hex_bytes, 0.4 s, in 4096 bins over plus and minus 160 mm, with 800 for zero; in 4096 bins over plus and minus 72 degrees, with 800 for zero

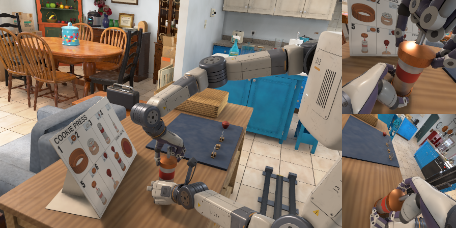R 32 512 809, 0 100 1, 86 -1 50, 59, tips 15 9 124, 24 83 125, 6 83 125, -10 41 57, -21 40 52. L 31 638 803, 11 67 74, 99 0 -14, 58, tips 15 -10 124, 24 -84 126, 7 -84 125, -11 -43 56, -22 -42 51. Base. Camera 656, 3 38 92, 100 -8 0

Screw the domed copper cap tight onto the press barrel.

7F98078097FF807CE98AC7F98587E58057D47FF7FE7DA7F47F98217E78008008008008008008008008008C8800800800800800800800800800800800800800800800800800800
